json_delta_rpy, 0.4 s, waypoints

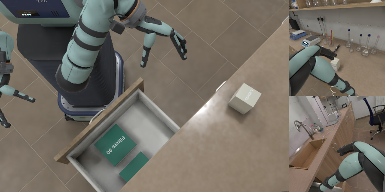R 446 -3 1166, 60 68 -41, 68 -71 -18, 81, tips 13 -10 103, 18 89 104, 3 90 105. L 354 397 1315, 61 13 -78, 22 -98 1, 81, tips 13 10 103, 18 -89 104, 3 -89 105. Camera 649 359 1952, -30 -1 -95, 0 100 -1

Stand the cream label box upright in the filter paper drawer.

{"right": {"position": {"x": -0.4, "y": -0.9, "z": 0.5}, "rotation": {"roll": 0.0, "pitch": -0.1, "yaw": 0.0}}, "left": {"position": {"x": 35.3, "y": 112.7, "z": -101.2}, "rotation": {"roll": 1.6, "pitch": -4.9, "yaw": 19.9}}}
